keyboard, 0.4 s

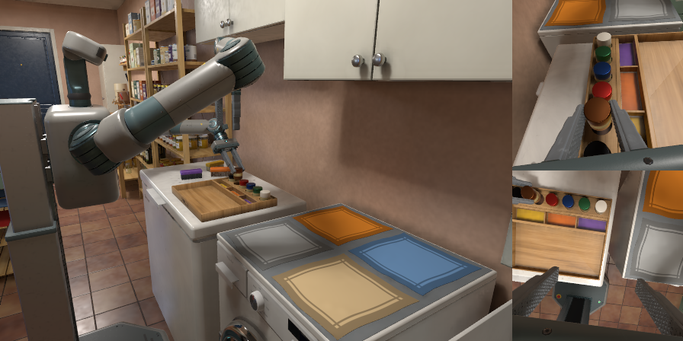R -103 158 1188, 0 100 0, 50 0 -87, 128. L -86 412 1491, 46 71 -54, -77 0 -64, 41. Base. Camera 505, 0 27 96, 100 0 0

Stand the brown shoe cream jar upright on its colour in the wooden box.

L> f4 x5
